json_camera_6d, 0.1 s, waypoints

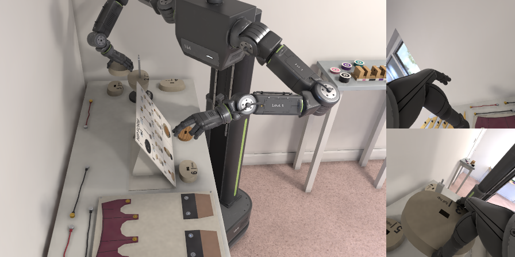R -365 -302 1857, -14 62 77, 98 0 17, 81, tips 13 -14 101, 18 102 95, 3 99 100, -10 97 98, -23 94 81. L -21 19 1168, -62 69 36, 63 17 76, 81, tips 13 10 103, 20 -89 104, 5 -89 105, -8 -33 56, -18 -33 50. Base. Camera 1124, 4 -80 -60
{"right": {"position": [-0.365, -0.302, 1.857], "rotation": [-0.108, -0.781, 0.615, 0.985, 0.001, 0.174], "gripper": 0.081, "thumb": [0.013, -0.014, 0.101], "index": [0.018, 0.102, 0.095], "middle": [0.003, 0.099, 0.100], "ring": [-0.010, 0.097, 0.098], "little": [-0.023, 0.094, 0.081]}, "left": {"position": [-0.021, 0.019, 1.168], "rotation": [-0.464, -0.701, 0.542, 0.629, 0.171, 0.759], "gripper": 0.081, "thumb": [0.013, 0.010, 0.103], "index": [0.020, -0.089, 0.104], "middle": [0.005, -0.089, 0.105], "ring": [-0.008, -0.033, 0.056], "little": [-0.018, -0.033, 0.050]}, "base": [0.000, 0.000, 0.000]}

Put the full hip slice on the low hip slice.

{"right": {"position": [-0.344, -0.340, 1.850], "rotation": [-0.124, -0.790, 0.600, 0.982, -0.013, 0.186], "gripper": 0.081, "thumb": [0.013, 0.011, 0.105], "index": [0.017, 0.095, 0.099], "middle": [0.003, 0.089, 0.103], "ring": [-0.010, 0.093, 0.100], "little": [-0.024, 0.094, 0.081]}, "left": {"position": [-0.020, 0.019, 1.168], "rotation": [-0.464, -0.701, 0.541, 0.628, 0.170, 0.759], "gripper": 0.081, "thumb": [0.013, 0.010, 0.104], "index": [0.020, -0.089, 0.104], "middle": [0.005, -0.089, 0.105], "ring": [-0.009, -0.033, 0.055], "little": [-0.017, -0.033, 0.050]}, "base": [0.000, 0.000, 0.001]}
